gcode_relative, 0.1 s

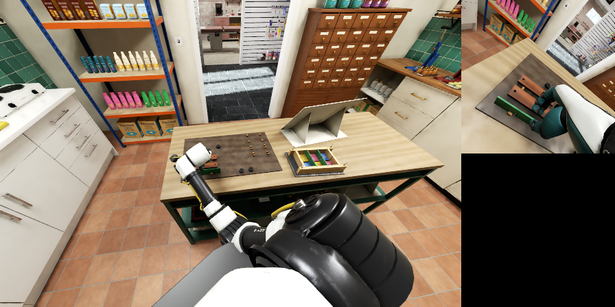R 531 -264 79, 0 1 -100, 85 -53 0, 16, tips 15 31 125, 23 63 125, 6 62 125, -10 40 66, -22 39 59. Base. Head -40 46. Camera 55 -55 693, 53 -45 -72, -64 -77 0

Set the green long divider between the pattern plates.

G91 G1 X0.0 Y0.0 Z0.0 A0.0 B0.0 C0.0 S16.2
